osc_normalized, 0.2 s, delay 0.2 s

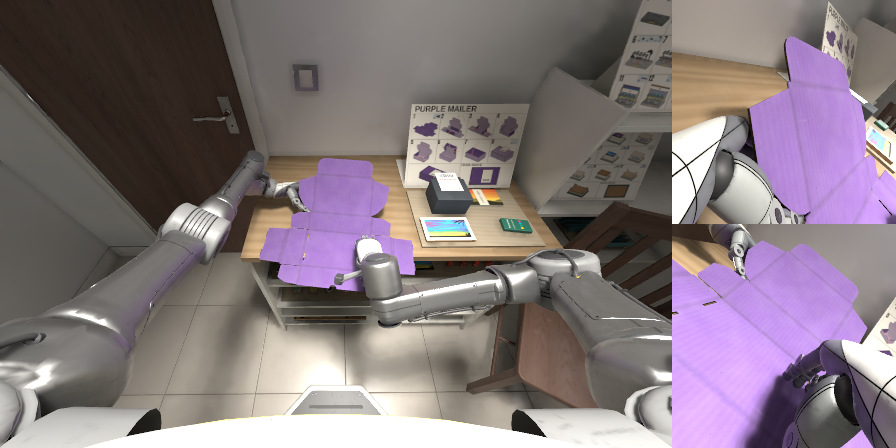R 504 -75 837, 12 0 -99, 99 0 12, 104, tips 9 -11 132, 25 112 135, 7 113 135, -11 113 132. L 719 80 856, -55 -69 -48, -82 55 15, 27, tips 15 -29 135, 25 -72 135, 6 -72 135, -11 -73 131. Base. Head 0 50. Camera 134 0 1470, 64 0 -77, 0 -100 0

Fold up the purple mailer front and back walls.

[-0.100, -0.083, -0.016, -0.006, -0.103, -0.069, -1.00, 0.000, 0.000, 0.000, 0.000, 0.000, 0.000, 0.000, 0.000, 0.000, 0.000, 0.000, 0.000, -0.003, -0.001, 0.003, 0.000, 0.000, 0.000, 0.48, 0.000, 0.000, 0.000, 0.000, 0.000, 0.000, 0.000, 0.000, 0.000, 0.000, 0.000, 0.000, 0.000, 0.000, 0.000, 0.000, 0.000]
